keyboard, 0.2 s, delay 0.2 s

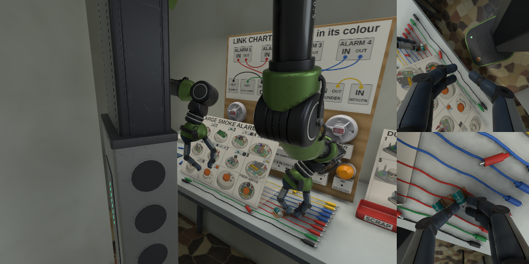R 326 452 634, 0 100 0, 98 0 -20, 10, tips 0 -14 146, 12 14 147, -12 11 147. L 23 304 672, 30 94 -16, -95 30 -3, 21, tips 0 19 146, 12 -19 147, -12 -18 147. Base. Camera 474, 0 27 96, 100 -1 0

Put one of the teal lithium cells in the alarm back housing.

R> r1 x10 thumb 0 2 0 index 0 -2 -1 middle 0 -2 -1 L> x1
